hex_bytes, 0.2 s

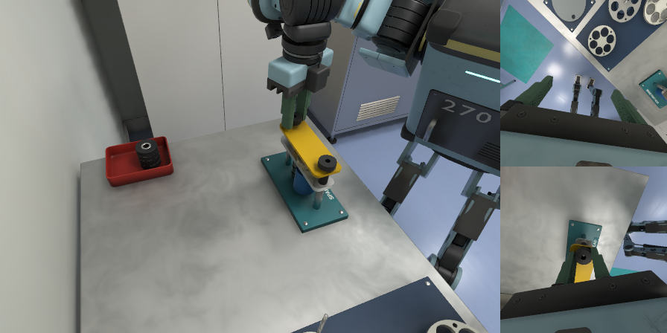R 85 357 487, 0 100 0, 72 0 69, 28. L 367 274 158, 0 100 0, -78 0 63, 110. Base. Camera 491, 0 71 71, 100 -1 0

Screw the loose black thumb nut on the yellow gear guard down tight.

800800800800800800A51800800800800800800000800800800
